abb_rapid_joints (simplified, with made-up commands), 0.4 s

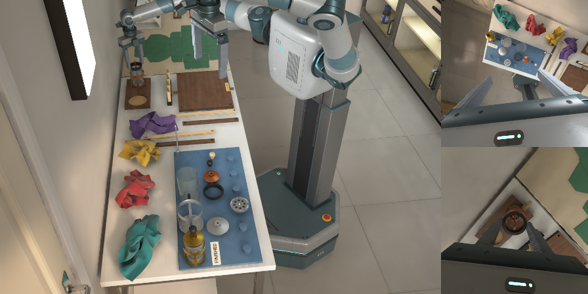R joints 72 82 -83 66 -88 79 -115, 468 -788 141, 0 0 -100, -99 -14 0, 69. L joints 147 17 -127 70 -36 99 -141, 584 142 647, 0 0 -100, 0 -100 0, 128. Torso joints 733. Base. Camera 1216 1159 1377, -41 -62 -67, -83 56 -1
T_ROB_R: MoveAbsJ [72.0,82.3,-83.0,65.8,-87.7,79.0,-114.6], v10, fine, tool0;
T_ROB_R: g_MoveTo 68.8;
T_ROB_L: MoveAbsJ [147.3,16.7,-126.6,70.1,-35.8,98.8,-140.8], v10, fine, tool0;
T_ROB_L: g_MoveTo 128.0;
Set_torso [733.2];
Set_base [0.0,0.0,0.0];

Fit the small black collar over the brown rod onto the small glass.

T_ROB_R: MoveAbsJ [71.0,82.0,-83.3,65.5,-87.3,77.7,-114.8], v30, fine, tool0;
T_ROB_R: g_MoveTo 64.8;
T_ROB_L: MoveAbsJ [147.3,16.7,-126.6,70.0,-35.8,98.8,-140.8], v10, fine, tool0;
Set_base [0.0,0.1,0.0];
